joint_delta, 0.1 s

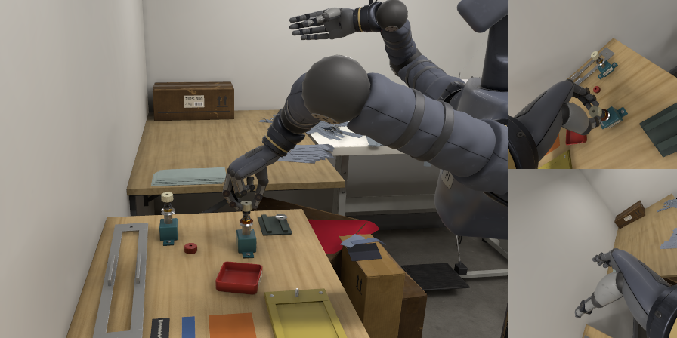R joints 120 72 -68 137 -126 97 -28, 462 -292 462, 91 37 -17, 37 -93 -4, 96, tips 15 -12 123, 21 106 124, 4 106 125, -13 107 122, -28 104 102. L joints 117 21 -115 109 72 -75 106, 534 52 109, 0 0 -100, -97 -25 0, 17, tips 14 -30 124, 24 -62 125, 6 -62 125, -10 -42 56, -22 -41 51. Torso joints 627. Base. Camera 345 1055 545, 16 -93 -33, -98 -17 1

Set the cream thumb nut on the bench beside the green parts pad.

R500499500500500500500500 L494416502414599366697485t501479493i499511496m500511496r500499499l501501501 B500500500
